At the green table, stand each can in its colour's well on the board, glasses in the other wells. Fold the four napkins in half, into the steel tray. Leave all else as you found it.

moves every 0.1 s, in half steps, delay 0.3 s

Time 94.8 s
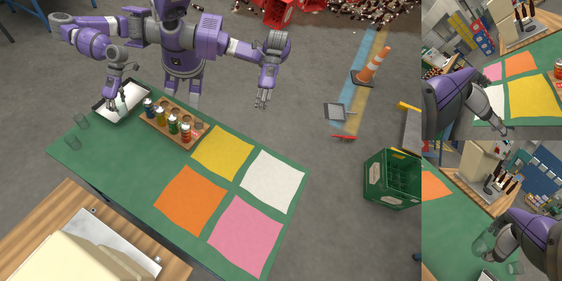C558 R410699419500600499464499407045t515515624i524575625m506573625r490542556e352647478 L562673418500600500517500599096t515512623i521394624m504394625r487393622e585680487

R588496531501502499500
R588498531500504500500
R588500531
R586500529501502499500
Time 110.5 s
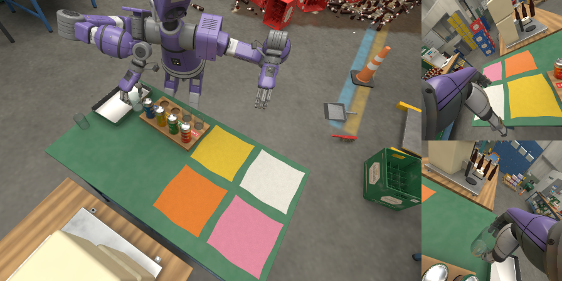C558 R426697428499600499432499427044t515514625i524574626m506571626r489543556e370635464 L562673418500600500517500599096t515512623i521394624m504394625r487393622e585680487

R577500553
R575498555500502500500
R574498553
R575504555501502499500
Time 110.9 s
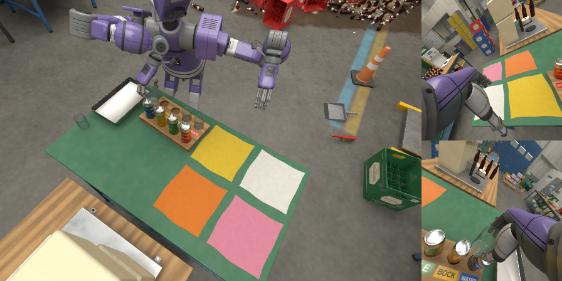C558 R442697439500600499431499428044t515514625i524574626m506571626r489543556e386629457 L562673418500600500517500599096t515512623i521394624m504394625r487393622e585680487

R568522548
R555542538
R533566524
R511582508e535568467
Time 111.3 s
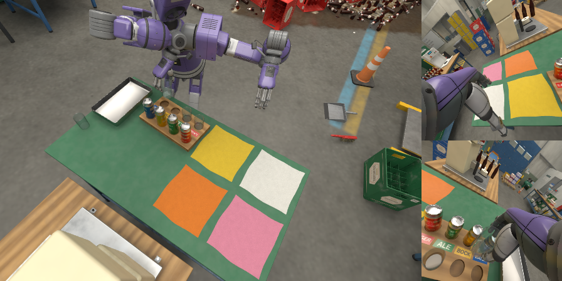C558 R458697451499600499430499429044t515514625i524574626m506571626r489543556e406626453 L562673418500600500517500599096t515512623i521394624m504394625r487393622e585680487

R500590500e513606453
R499590499e506622458 Le500502500
R500578500500500500500e500614469
R499566501e499600482
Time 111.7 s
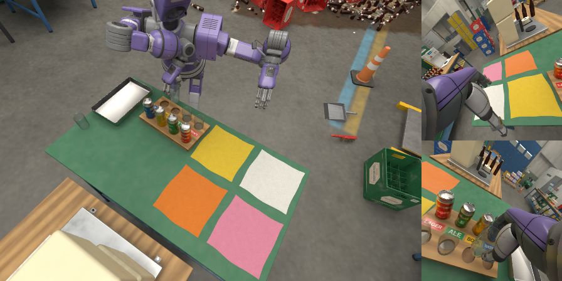C558 R465713455499600500430499429044t515514625i524574626m506571626r489543556e420634449 L562673418500600500517500599096t515512623i521394624m504394625r487393622e585680487

R499550501e496580490
R500536500e491562494
R500518500e496536499
hold
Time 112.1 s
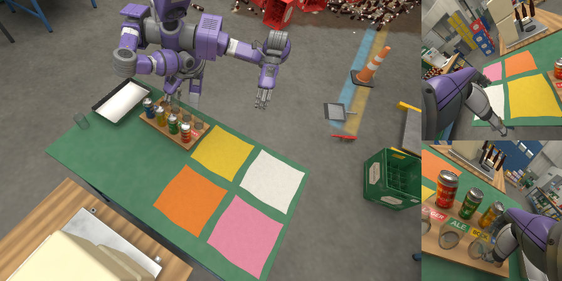C558 R464729455499600500430500429044t515514625i524574626m506571626r489543556e420659441 L562673418500600500517500599096t515512623i521394624m504394625r487393622e585680487

R500500500
hold
hold
R499500499
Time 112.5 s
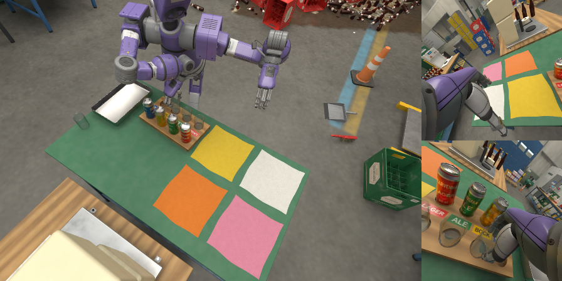C558 R464733455500600500430500429044t515514625i524574626m506571626r489543556e419668441 L562673418500600500517500598096t515512623i521394624m504394625r487393622e585680487

R496502499e490510499
R496506499e494516500
R499510499
R500510500
R501510501
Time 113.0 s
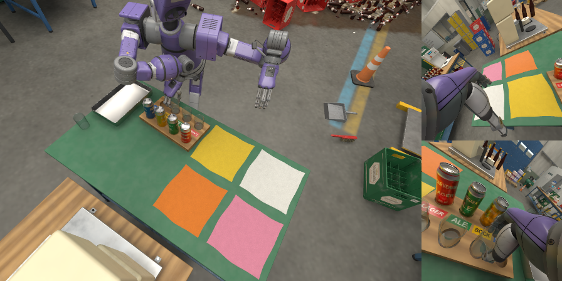C558 R464733455500600500430500429044t515514625i524574626m506571626r489543556e419669441 L562673418500600500517500599096t515512623i521394624m504394625r487393622e585680487

R501510501
R500508500
R500508500
R500508500e499514501
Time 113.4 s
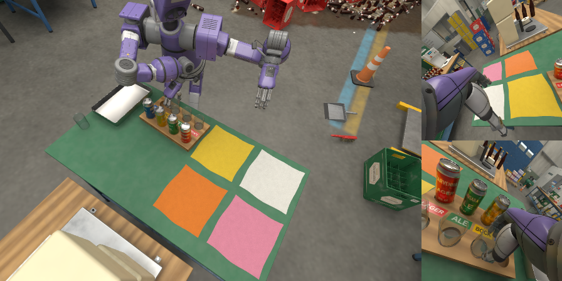C558 R464736455500600500430499429044t515514625i524574626m506571626r489543556e419671441 L562673418500600500517500599096t515512623i521394624m504394625r487393622e585680487

R500508500
R500506500
R500506500
R500506500
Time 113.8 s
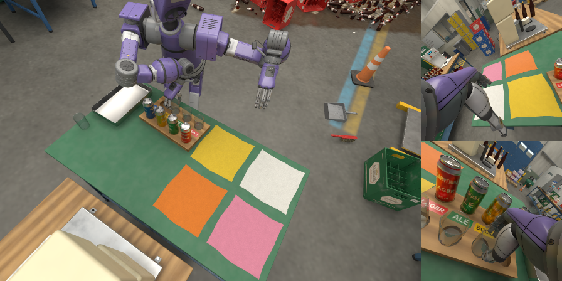C558 R464737455500600500430500429044t515514625i524574626m506571626r489543556e419672441 L562673418500600500517500599096t515512623i521394624m504394625r487393622e585680487

R500500500t503516498i500492498m500494498
R500498500
hold
hold
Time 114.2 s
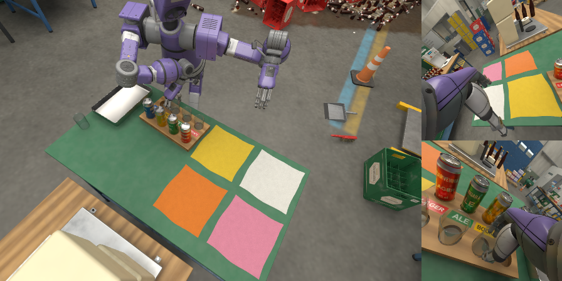C558 R464738455500600500430499429044t515514625i523574626m506571626r489543556e419673441 L562673418500600500517500598096t515512623i521394624m504394625r487393622e585680487

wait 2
Rt501514498i499493499m499495499
Rt500506500i500497500m500498500
Rt500499500i500501500m500501500
Ri500501500
Rt500498500i500502500m500502500
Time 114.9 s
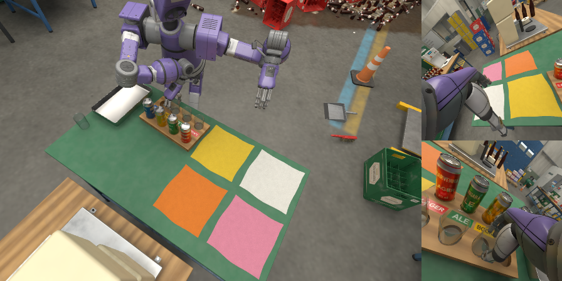C558 R464738455500600500430500429044t516514625i524574625m506571625r489543556e419673441 L562673418500600500517500599096t515512623i521394624m504394625r487393622e585680487

Rt500498500i500502500m500502500
Rt501496500i500505500m500505500
Rt500492500i500510500m500514500r500498505
Rt500489500i500514500m500517500r501497506
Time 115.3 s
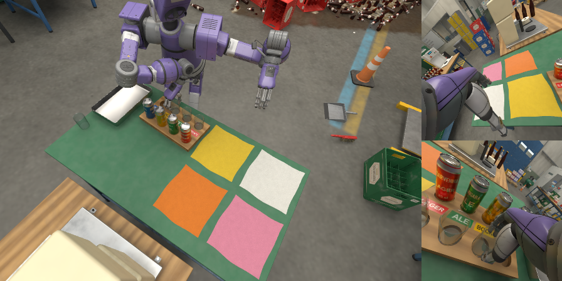C558 R464738455500600500430500429049t515511625i524576625m506573626r489543556e419673441 L562673418500600500517500599096t515512623i521394624m504394625r487393622e585680487

Rt499493500i499511500r501498508
Rt500498500
Rr500500504
hold
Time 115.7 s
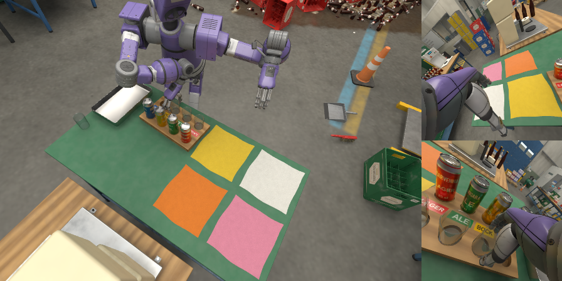C558 R464738455500600500430500429071t515502625i524588626m506588626r490541561e419673441 L562673418500600500517500599096t515512623i521394624m504394625r487393622e585680487

R500484500
R500464500e499470499
R500438500e500444500
R500418500e497426503
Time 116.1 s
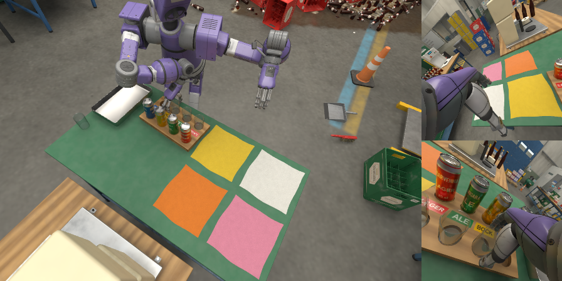C558 R464738455500600500430500429075t515502625i523592625m506592626r490540566e419673441 L562673418500600500517500599096t515512623i521394624m504394625r487393622e585680487

R500408500e493408507
R499410499e494390517
R483418489e473388527
R463432478e445398533
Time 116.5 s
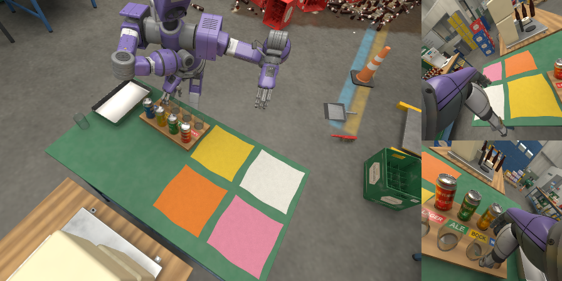C558 R464723455500600499430499429075t515502625i523592625m506592626r490540566e418662441 L562673418500600500517500599096t515512623i521394624m504394625r487393622e585680487

R440460466500502500500e428414538
R426486458e421428543
R422498454500502500500e415458537
R419500451500504500500e410490529
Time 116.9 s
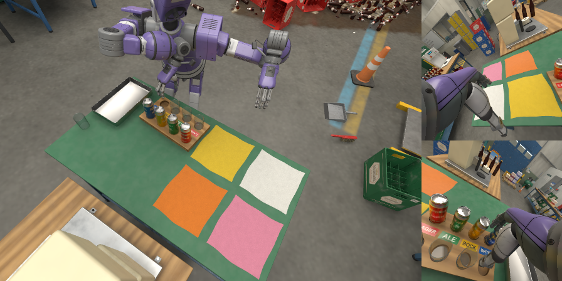C558 R458706451500600499430499429075t515502625i523592625m506592626r490540566e412639446 L562672418500600500517500599096t515512623i521394624m504394625r487393622e585680487

R419502451
R421502452501502501500
R419504456500502500500
R416504459
